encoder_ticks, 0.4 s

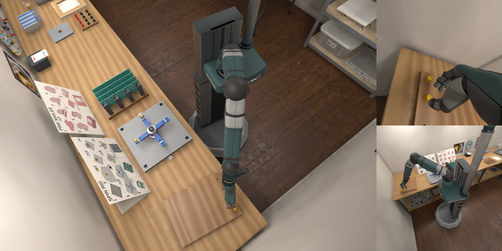R joints 27 56 90 -3 0, 638 -283 877, 0 0 -100, 89 -46 0, 29, tips 15 25 124, 24 68 125, 6 69 125. Torso joints 720. Base. Camera 728 -453 2100, -41 10 -90, 40 91 -8
2360,2689,3072,2013,2047,29,15,25,124,24,68,125,6,69,125,720,0,0,2048

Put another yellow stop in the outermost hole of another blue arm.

2361,2735,3051,1987,2046,29,15,25,124,24,69,125,6,69,125,720,0,0,2048
